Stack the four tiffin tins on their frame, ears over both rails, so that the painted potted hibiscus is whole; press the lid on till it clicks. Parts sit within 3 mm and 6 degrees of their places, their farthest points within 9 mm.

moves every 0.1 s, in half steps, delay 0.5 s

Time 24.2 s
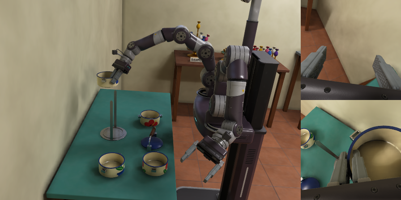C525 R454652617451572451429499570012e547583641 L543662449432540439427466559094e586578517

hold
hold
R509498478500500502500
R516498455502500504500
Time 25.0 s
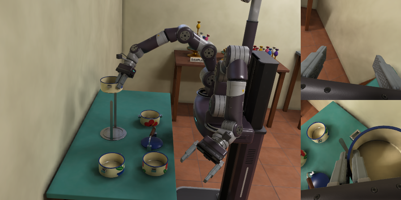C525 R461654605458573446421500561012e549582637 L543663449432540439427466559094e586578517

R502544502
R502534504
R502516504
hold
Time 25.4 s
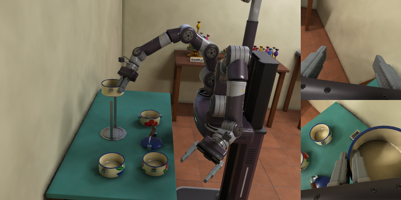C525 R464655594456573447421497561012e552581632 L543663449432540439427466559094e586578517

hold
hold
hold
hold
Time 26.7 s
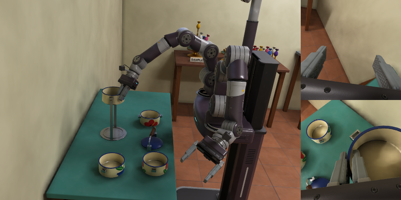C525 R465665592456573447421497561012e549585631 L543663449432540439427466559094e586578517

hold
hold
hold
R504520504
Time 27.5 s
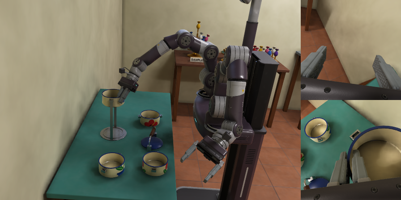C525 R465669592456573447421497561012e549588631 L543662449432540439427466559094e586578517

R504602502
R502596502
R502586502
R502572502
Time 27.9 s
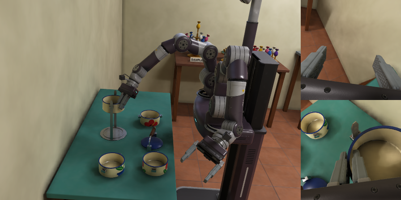C525 R465680592456573447421497561012e546593631 L543663449432540439427466559094e586578517

R502560502
R500546502
R500532502
R502520502
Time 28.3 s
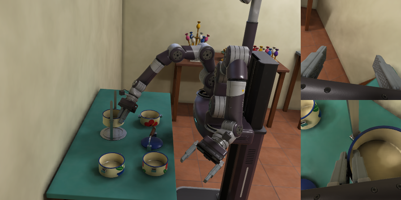C525 R466702592457573447421497561012e540607630 L543663449432540439427466559094e586578517

R502510502
R502502502
R502500500500500500530
hold
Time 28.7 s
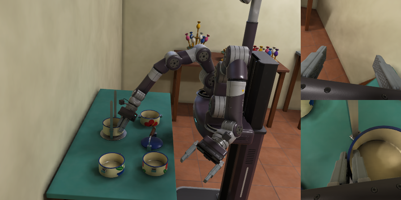C525 R466715592457573447421497561012e536618629 L543663449432540439427466559094e586578517

R500500502
hold
hold
hold
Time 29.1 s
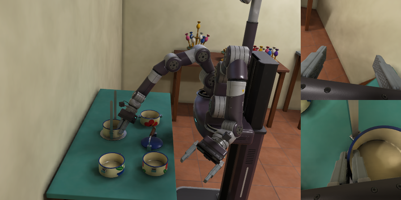C525 R466717593456573448421496561014e536621629 L543663449432540439427466559094e586578517

R510478508 L491502512500508498460e499498488
R519458517500498500500e522464511 L481508523498518496460
R535444528500492500500 L472514533496526494460
R550442538500488500500 L466516538496530492483
R562440547500484500500 L462516542496534490500
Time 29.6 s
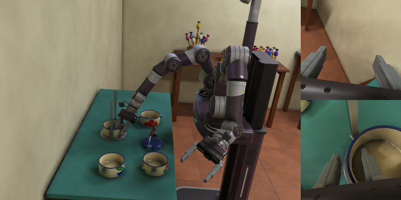C525 R466717593456573448421496561042e536621629 L543663449432540439427466559094e586578517

R572448549500482498500 L462518544496536490500
R580454550500480498500 L462518546496536490500
R584460550502476498500 L460518546494538492500
R588466550502474498500 L462518546494538492500
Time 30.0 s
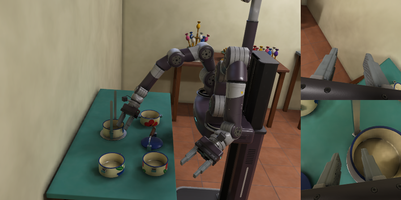C525 R471708597458573446419496558042e540614632 L538665454425542448435469569042e585578515

R588470548500474498500 L462518546494536492500
R588474546500476498500e535464526 L462518544494536492500e490504496
R584480542500476498500 L462518544494538494500
R573486533500478498500 L462516544494538494500
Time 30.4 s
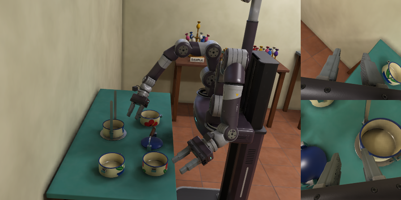C525 R486697607465573441412496547042e549602638 L529669463418547468453476585042e583579512

R557490527500484498500 L464516546494536494500
R531494515500490498500 L464516544492536494500
R512498507 L464516544492536494500
L464516544492536496500
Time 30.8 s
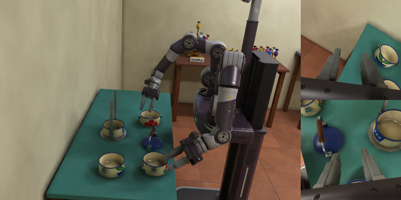C525 R504691617476573437405496532042e559594644 L521674473415551489477482596042e579582509

L464516542494536496500
R502498500 L466514542494538496500
L466514542492538496500
L466514542492536496500
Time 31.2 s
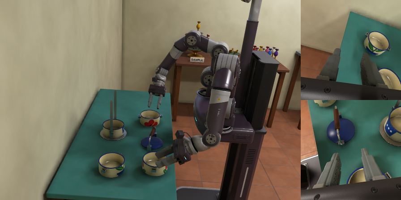C525 R514689621482573434403496522042e564590647 L513677482417555509503488599042e574584507

L468514541494536496500
L468514541494536498500
L468514541494536498500
L470514541492536498500
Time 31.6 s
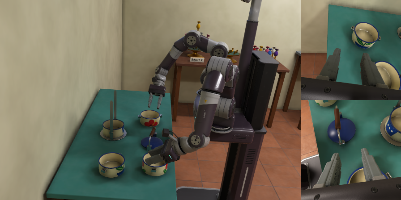C525 R514689621483573434403497522042e563590647 L505681492424559529530492595042e567587505

L470514541492536498500
L468516543494536498500
L468518543494536498500
L468520543492536498500
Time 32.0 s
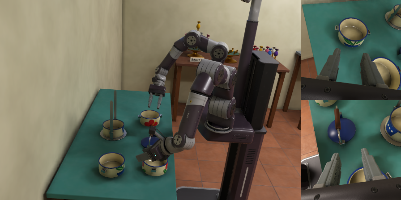C525 R514689621483573434403497522042e564590647 L496685501438563547557496582042e557591504

L468522543492538498500
L466524544494536500500
L466528546494532500500
L470530543494526500500
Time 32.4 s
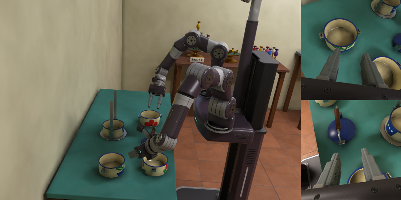C525 R514689621483573434403497522042e564590647 L490689509452567557575498566042e550594504

L476528535496520500500
L487516521498510502500
Re486490503 Le488502499
hold
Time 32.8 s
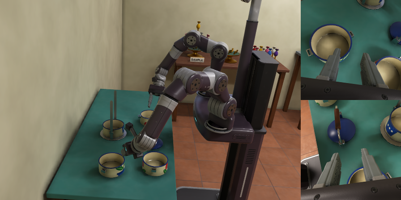C525 R514689621483573434403497522042e564590647 L483694518470570564590499543042e539600507

L500498498500500500500
L502498500
hold
L502500502
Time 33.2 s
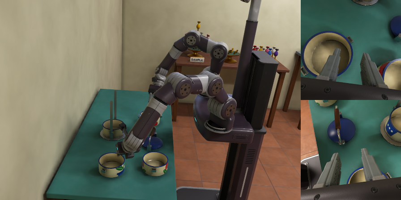C525 R514689621483573434403497522042e563589647 L478700525478572566595500532042e531606510

L500518510
L499536520
L497544524
L497546524
L497544520
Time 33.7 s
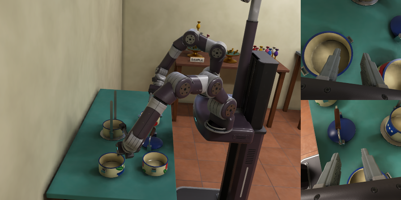C525 R514689621483573434403497522042e562589647 L478699524478572566595500531042e531606510

L499538516
L497530512
L498520508
hold
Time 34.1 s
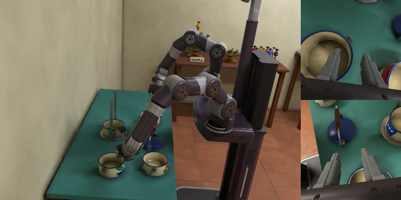C525 R514689621483573434403497522042e562589647 L478706528478572566595500531042e529611510

L502500502
hold
L502498500500500500460
L502500500500500500460
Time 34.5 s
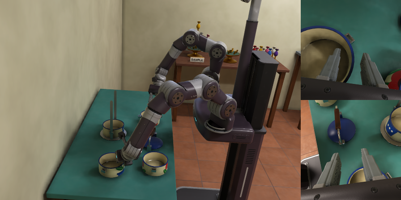C525 R514689621483573434403497522042e562589647 L477715531478572566595500531042e526617511

L500500500500500500472
hold
hold
hold
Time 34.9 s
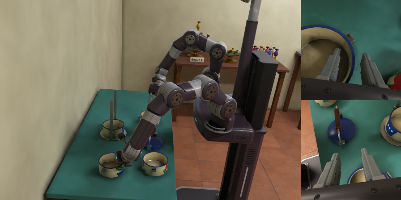C525 R514689621483573434403497522042e562589647 L477716532478572566595500531042e526618511

hold
hold
L502480502
L502458506502498498500
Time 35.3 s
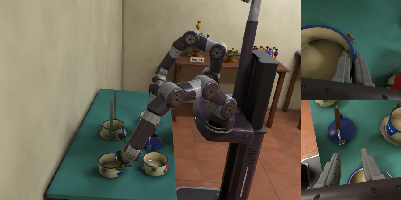C525 R514689621483573434403497522042e562589647 L477717532478572566595500531012e525618511

L499432512
L499414520500498502500
L497404532500496502500
L494404542500494500500
L492406550500492500500
L491408556502492500500
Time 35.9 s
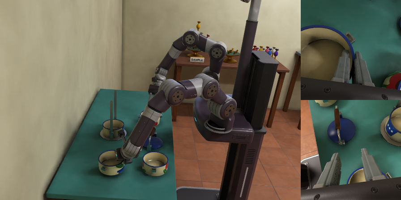C525 R513689621483573434403497522042e562589647 L477711532478572566595499533012e526615512

L489412562502490502500
L489416566500490502500
L489420570500488500500
L487422571502488500500
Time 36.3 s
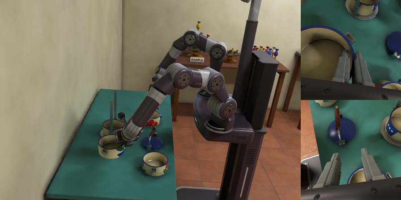C525 R514689621483573434402497522042e562589647 L475692539475572564593499536012e532600518

L487428573502488502500
L486432577502488502500
L486436583500488502500
L484442587500486500500
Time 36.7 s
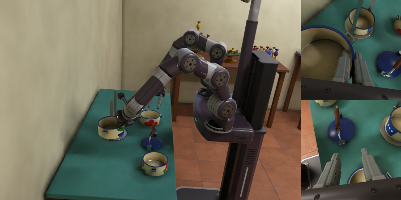C525 R514689621483573434402497522042e562589647 L472674552470573562590500544012e539587529

L484454591502486500500
L484466593502488502500
L482482593500488502500
L482492589500488502500
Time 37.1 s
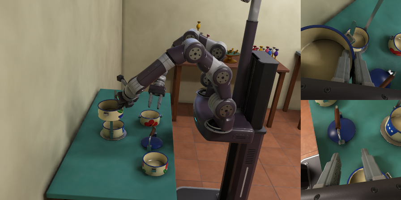C525 R514689621483573434403497522042e562589647 L469659569464572559585499552012e546579538

L487502573500492502500
L491506556502494502500
L497506530
hold
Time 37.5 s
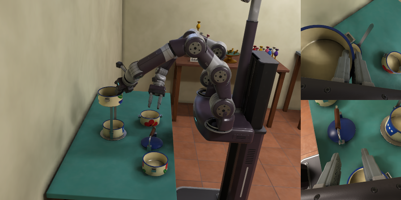C525 R514689621483573434403497522042e562589647 L465651589459573555580499560012e550576547

hold
hold
L502498498
hold
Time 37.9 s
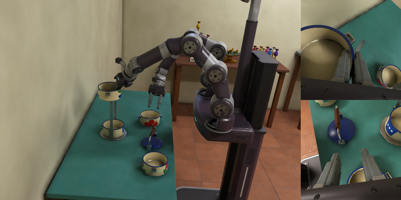C525 R514689621483573434403497522042e562589647 L462652603456572553576499565012e547577555

hold
L504496498
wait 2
L502498498
hold
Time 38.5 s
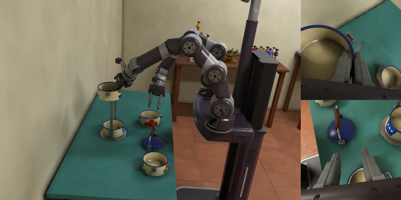C525 R514689621483573434403497522042e562589647 L462652604455572553576499565012e547578555

L506498510498500502500
L511498533496500502500
L516502551494502502500
L517510559494502502500
L514526545
L507540520498500502500
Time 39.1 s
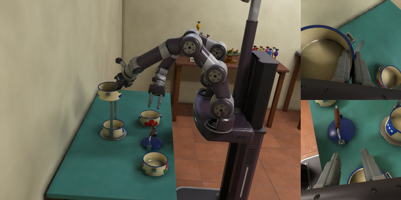C525 R514689621483573434403497522042e562589647 L462652603455572553576499565012e547577555

L502544502
L502538498
L502524496
L504510496
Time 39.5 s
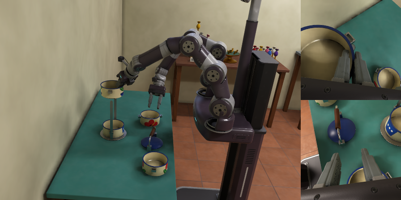C525 R514689621483573434403497522042e562589647 L465654613455574550576502564012e547578560

hold
hold
hold
L500500500
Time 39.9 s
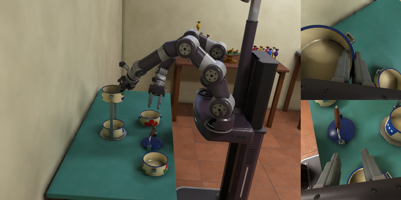C525 R514689621483573434403497522042e562589647 L465664616455574550576503564012e545582563

L500504500
L502508500502500500500
L502508500
L502508498
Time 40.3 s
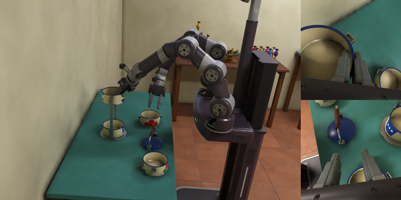C525 R514689621483573434403497522042e562589647 L466664616455574550576503564012e545582563

L502508498
L502506498
hold
L502498498
